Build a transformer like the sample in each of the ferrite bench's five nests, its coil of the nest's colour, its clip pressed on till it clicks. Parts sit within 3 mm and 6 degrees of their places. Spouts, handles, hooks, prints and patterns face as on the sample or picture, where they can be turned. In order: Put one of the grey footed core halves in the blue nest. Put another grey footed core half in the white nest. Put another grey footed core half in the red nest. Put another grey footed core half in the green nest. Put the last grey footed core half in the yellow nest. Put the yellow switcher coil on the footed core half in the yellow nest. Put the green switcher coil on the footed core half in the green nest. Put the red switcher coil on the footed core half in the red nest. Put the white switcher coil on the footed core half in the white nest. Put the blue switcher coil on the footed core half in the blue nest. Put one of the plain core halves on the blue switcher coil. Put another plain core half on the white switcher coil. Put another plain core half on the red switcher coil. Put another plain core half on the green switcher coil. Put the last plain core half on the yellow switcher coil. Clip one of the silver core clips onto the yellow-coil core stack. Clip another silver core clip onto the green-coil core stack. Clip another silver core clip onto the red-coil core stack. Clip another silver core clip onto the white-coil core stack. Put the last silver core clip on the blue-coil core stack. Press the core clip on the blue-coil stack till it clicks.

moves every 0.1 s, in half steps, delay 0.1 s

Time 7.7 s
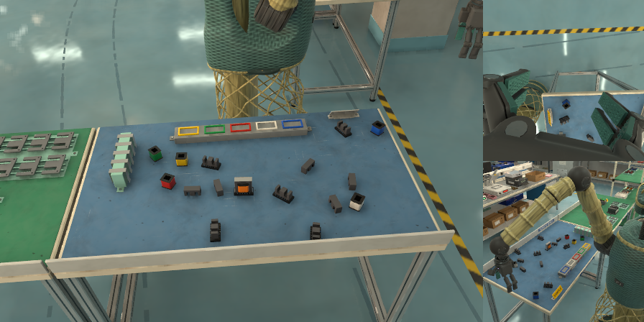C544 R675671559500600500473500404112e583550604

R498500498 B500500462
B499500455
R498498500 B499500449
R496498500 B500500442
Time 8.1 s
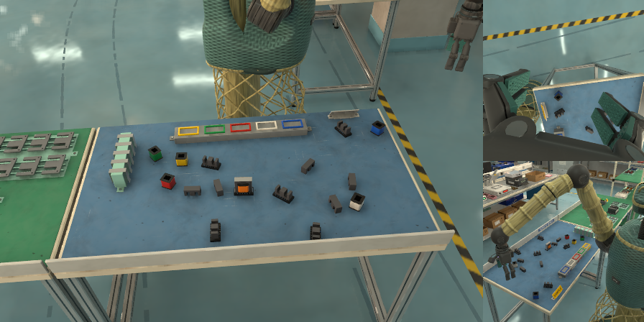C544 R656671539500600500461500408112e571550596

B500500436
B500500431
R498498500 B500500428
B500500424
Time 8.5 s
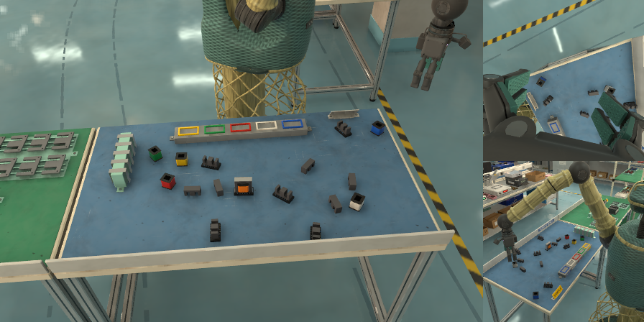C544 R622671514500600501442500418112e551550588

R500500500 B500500422
B500500420
B500500419
B500500419
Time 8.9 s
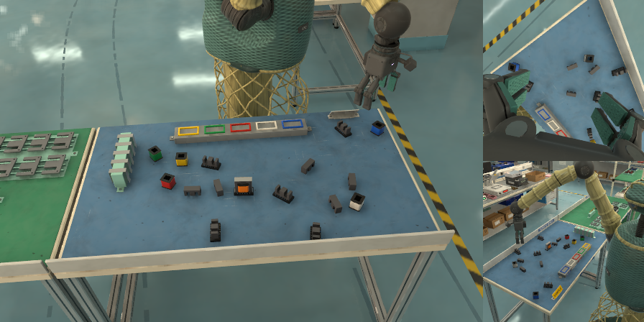C544 R577671494500600501424500435112e526550583

B500500420
B500500423
B500500425
B500500429
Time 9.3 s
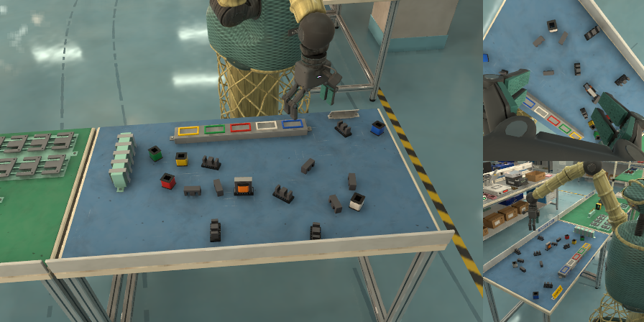C544 R530671486500600501411501455112e501550585

B500500434
B500500440
B500500445
B500500452
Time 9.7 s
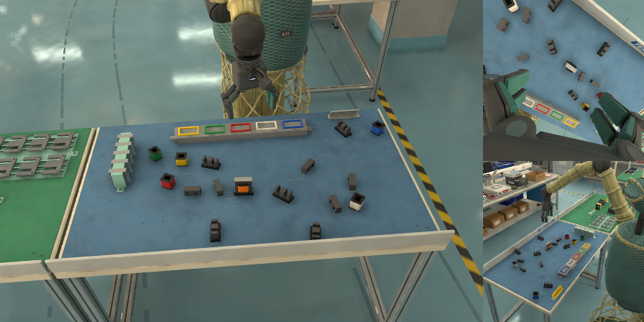C544 R491671488500600501404501472112e482550590

R504498500 B500500460
B500500468
R504500500 B500500476
B500500483
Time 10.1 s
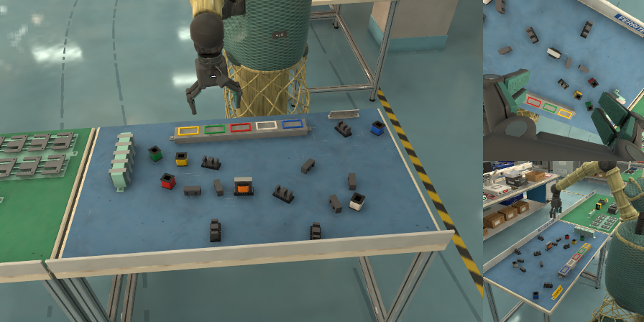C544 R472671492501600500402501482112e472550594

R504500500 B500500492
hold
hold
hold
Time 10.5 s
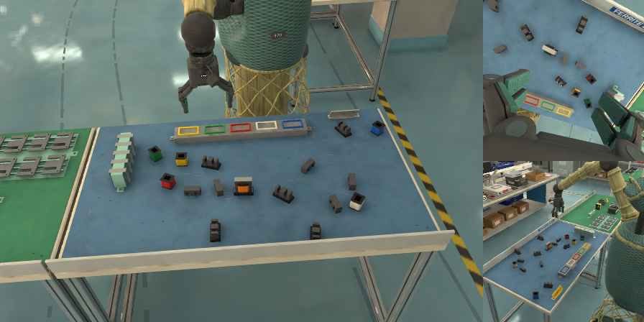C544 R469671493500600501401500484112e471550595

hold
R510512498
R526526492500504500461
R546546486500512500500
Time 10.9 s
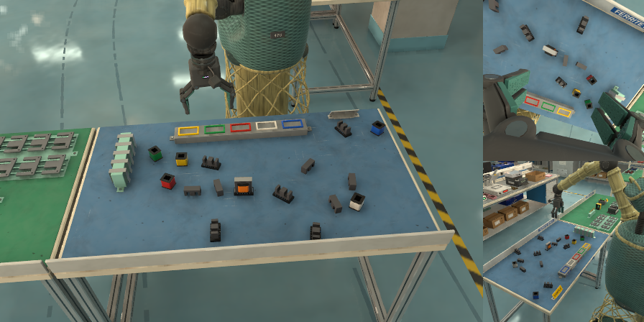C544 R472674492500600500401500485112e473551593

R560562482500520500500
R568570480500526500500
R568572480500530500500
R568572480498530500500
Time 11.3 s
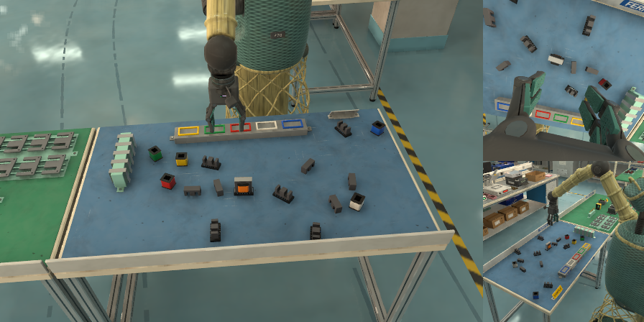C544 R486689487500600501400500504073e486559584

R568572480498530500500
R568572480498530500500
R568572480500530500500
R568572480498530498500
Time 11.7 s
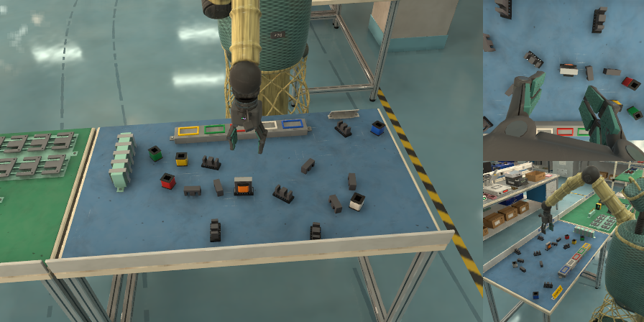C544 R501705483500600501404499527073e501570575

R568572480498530498500
R568572480498530500500e550556468
R568572480498530500500e534554466
R564574480500528500500e516552462
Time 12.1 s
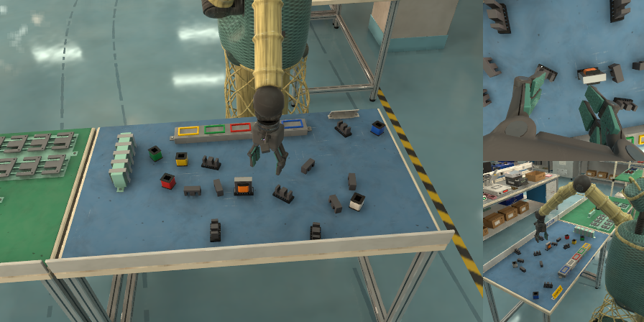C544 R516721478500600500413500549073e512582568

R558572482500524498500e518554464
R540558488498516498500e518544476
R522540494e502528482
R510518498498502500500e492510488
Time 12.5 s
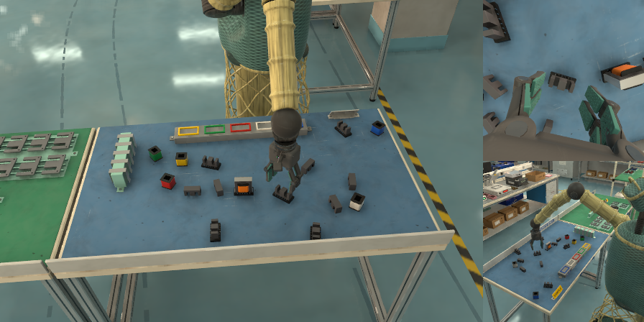C544 R525734475500600500420500559073e515592561

Re494502496
hold
hold
hold
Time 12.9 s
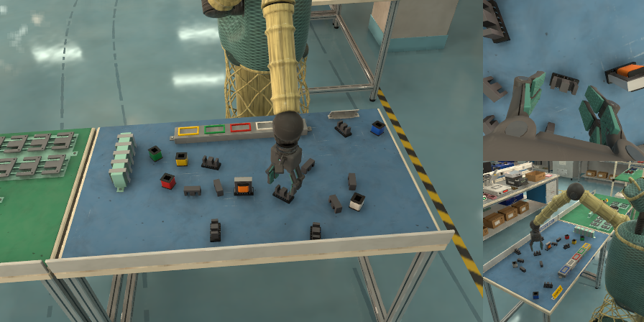C544 R525735475500600500420500560073e514592561

hold
R498500502
R498500502
hold
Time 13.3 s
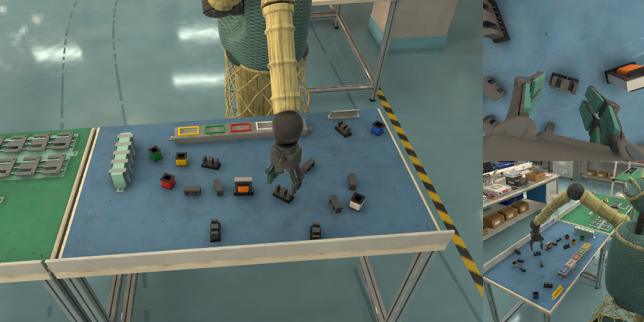C544 R525735476500600500420500560073e514592561

hold
R500516502
R500530504
R500536502
R500532500
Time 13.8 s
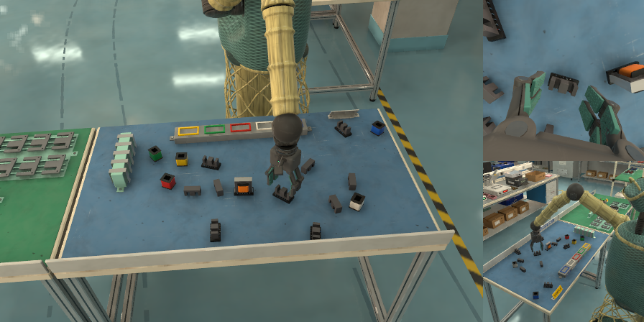C544 R525739476500600500420500560073e514595559

R500526500
R500518502
R500510500
R500506500
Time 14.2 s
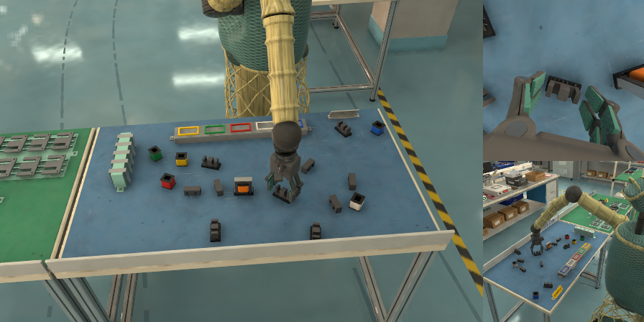C544 R525744476500600500420500560073e515598557

hold
hold
R502500502500500500460
R502500502500500500460
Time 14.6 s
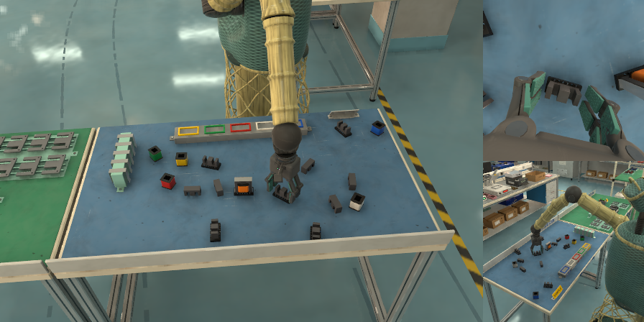C544 R525745476500600500420500560070e515598557

R500500500500500500460
R500498500500500500460
R500500500500500500490
R500498500500500500490
R500500500500500500490e486498494
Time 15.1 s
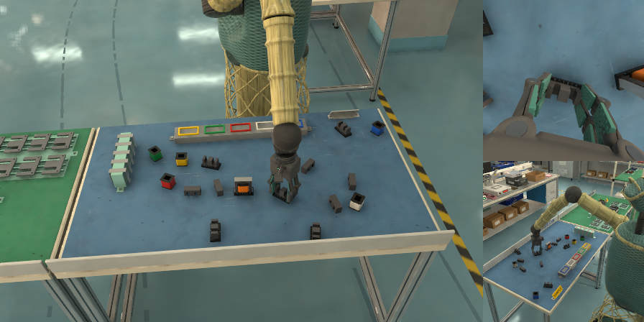C544 R525745476500600500420500560054e515598557

Re464494488
Re450494484
Re446494482
Re444496482
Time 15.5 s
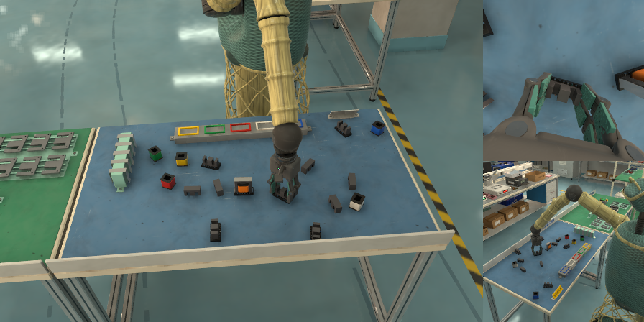C544 R525745476500600500420500560054e505597554

Re444500482
Re444502484
Re446504484
R500494502e452500490
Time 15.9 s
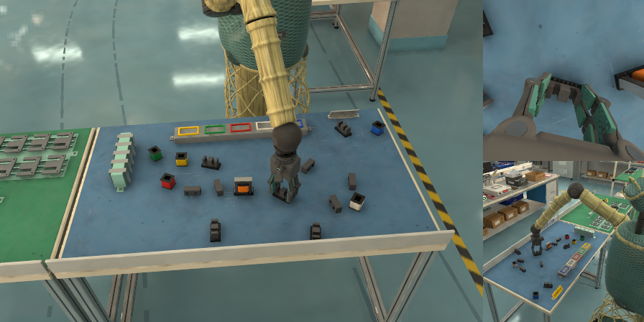C544 R525745476500600500420500560054e494597550

R500476504e472486502
R504456518500496498500e488466518
R508444548500488500500e492444534
R512446576500480500500e494434544
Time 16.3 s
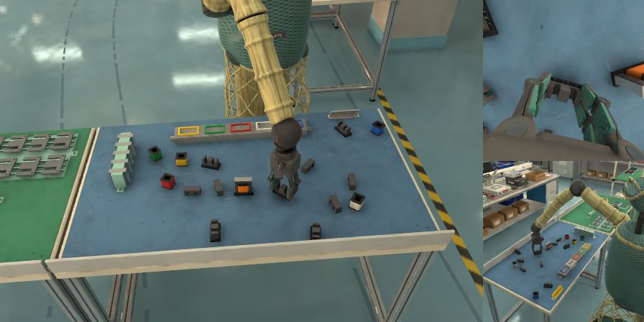C544 R525739479500600500418501558054e489590554

R516460594500476500500e498436546
R516476602502474500500
R518486606502474500500
R518490608502472500500
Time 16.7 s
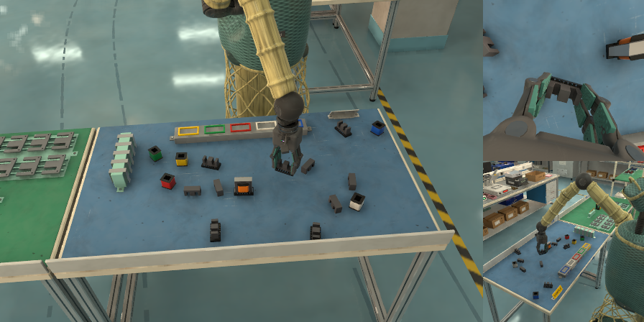C544 R529731503501600499408501539054e489577564

R518492608502472502500
R520492608502472502500
R518494608502472500500e510464540
R518492608502474500500e508468538
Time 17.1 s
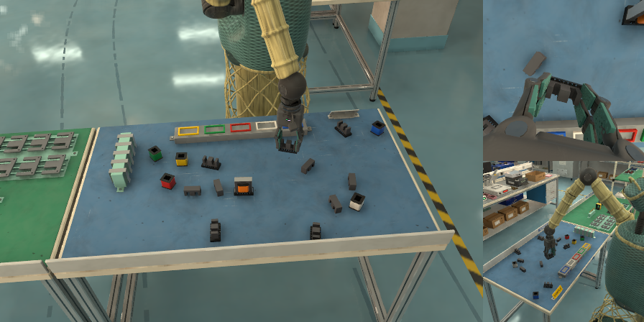C544 R533730524500600499402500521054e493568574

R518492608502474500500e514468540
R520494608500472500500e512472538
R520498608500474500500
R516504596502480500500
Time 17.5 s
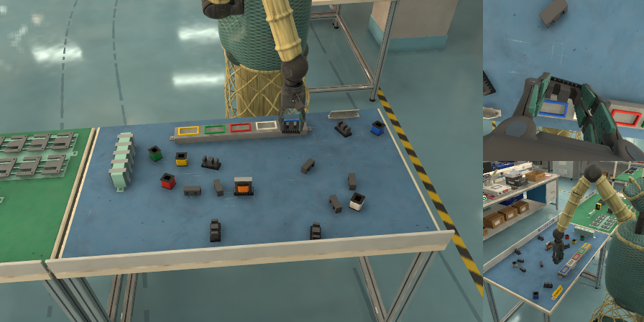C544 R537728548500600499400500501054e498561584

R510512566502488500500
R506516538
R504510514
hold
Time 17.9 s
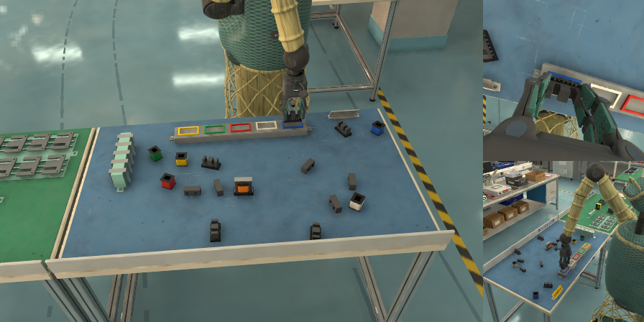C544 R539731561500600500400500493054e503561587

R500500500
hold
hold
hold
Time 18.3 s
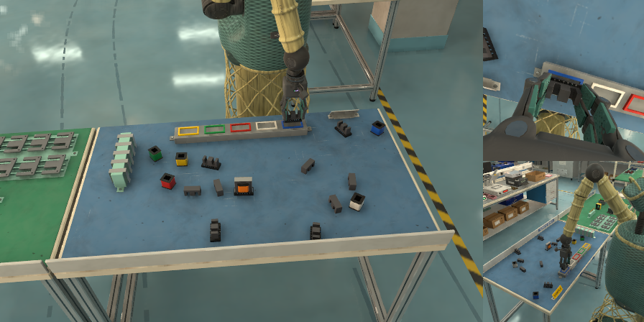C544 R539731561500600500400500493054e503561586

hold
R502498500
hold
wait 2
R498510502
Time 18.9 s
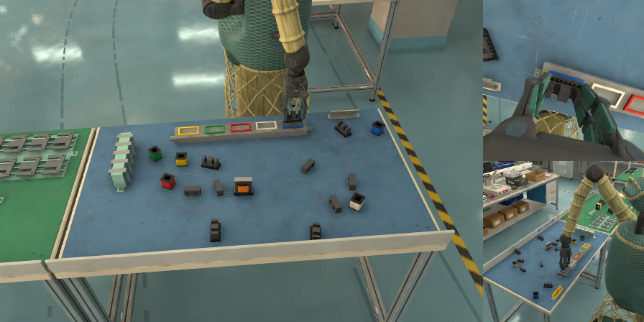C544 R539731560500600500400500493054e503561586

R496520502
R498518502
R500510500
R500508502
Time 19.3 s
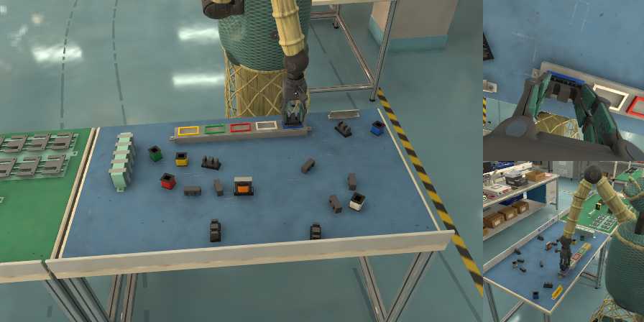C544 R539734561500600500400500493054e506563585

R500508502
R500510500
R500508500
R500506500
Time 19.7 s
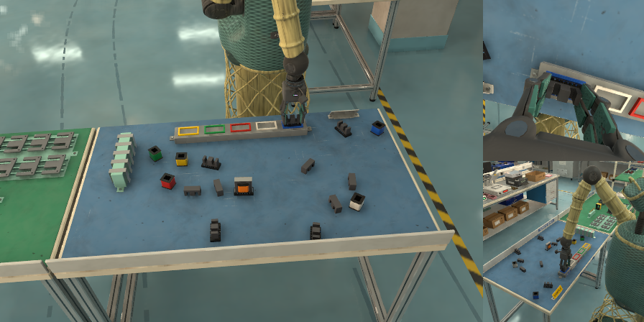C544 R539737561500600500400500493054e508565584

R500504500
hold
hold
R500504500500500500515
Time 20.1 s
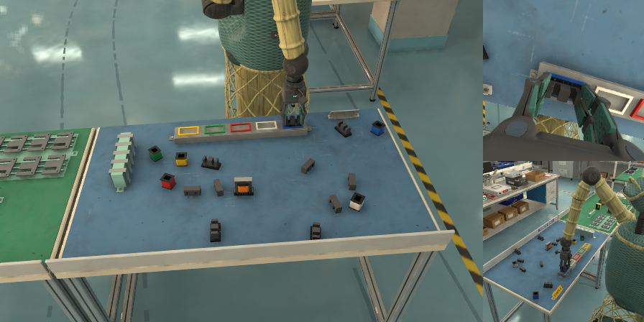C544 R539737561500600500400500493054e508565584

hold
hold
hold
R500488500
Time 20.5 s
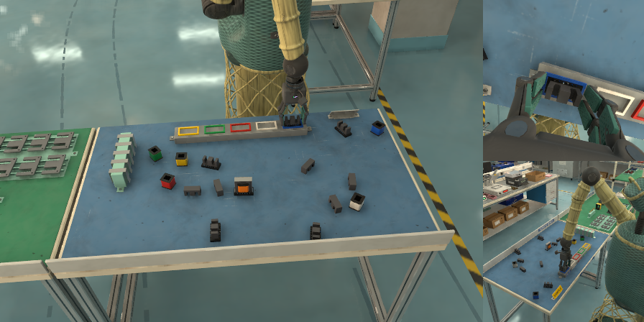C544 R539738561500600500400500493070e508565583

R500472500
R502464490
R502462470
R504472440500502500469
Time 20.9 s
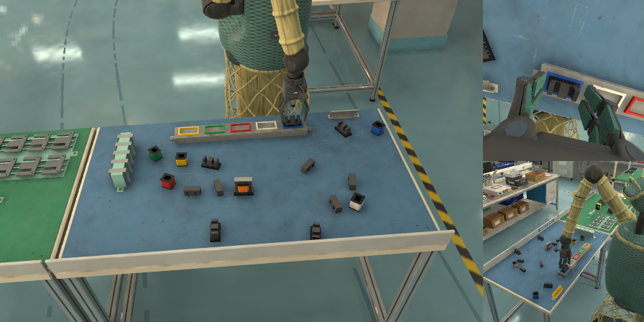C544 R539731558500600500400500493070e502561585

R506486412e456518460
R508498398500504500500e460530448
R506502394500506500500
R506502396500506500500
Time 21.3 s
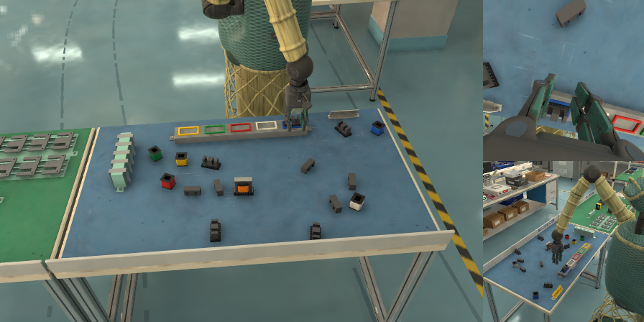C544 R540729534500600500400500497039e493567575

R508500396
R508502396498504500500
R508502396498506500500
R508502396498506500500e488546456
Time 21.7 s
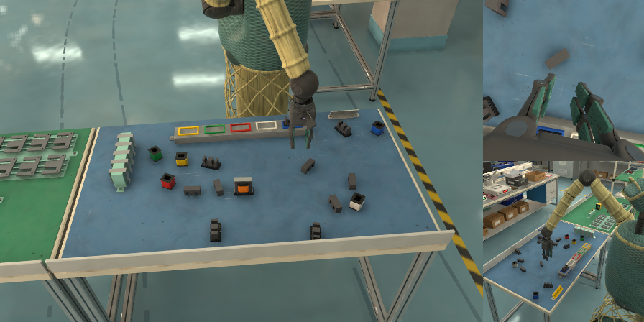C544 R542729513500600501400500500039e490576565

R508502396498506500500
R506502394498506500500
R508502394498506500500
R508502396
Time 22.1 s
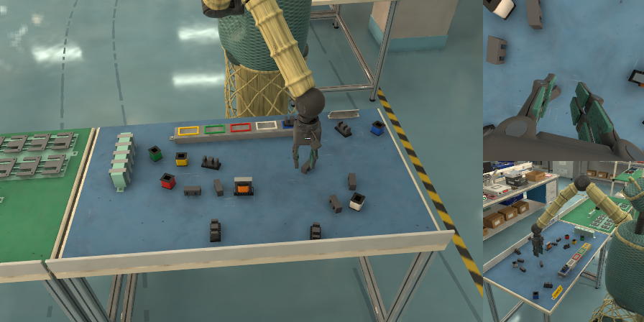C544 R543730490500600501400500505039e488588556

R508502396498504500500e500560460
R508502396498506500500e502566460
R508504396498506500500
R508502398498506500500
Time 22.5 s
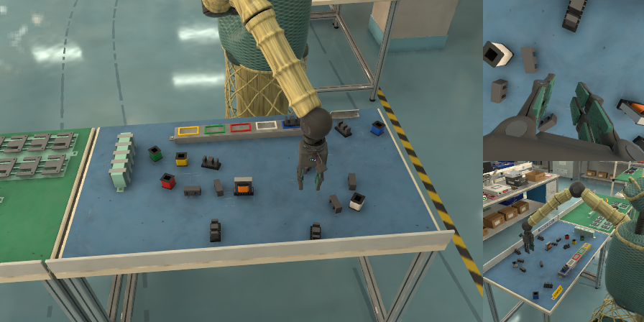C544 R545731466500600501400500508039e489602547

R510502396498506500500
R510504396
R510510396498504500500
R508514414
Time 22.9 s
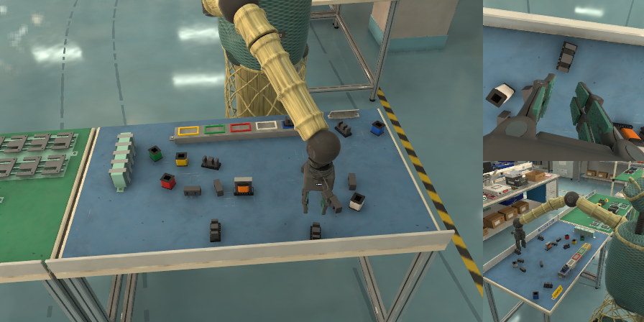C544 R546732443500600501401500512039e495623539

R506520444
R506518472
R504510490
hold
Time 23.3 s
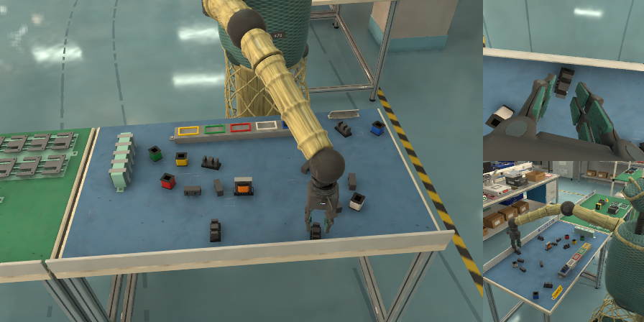C544 R547735435500600500401500513039e498635537

hold
hold
R500510502500502500500
R498522504500504498500
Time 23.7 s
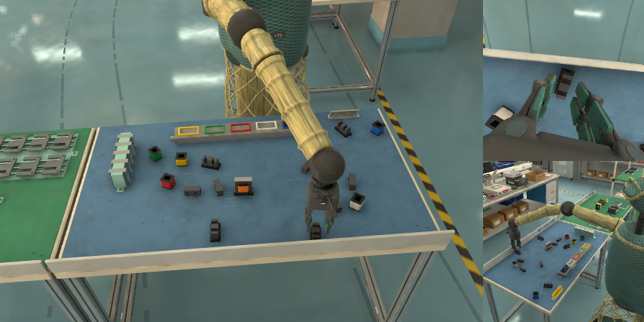C544 R547736435500600500401500513039e498635537

R498530502500504498500
R500528500
R502522500
R502516500
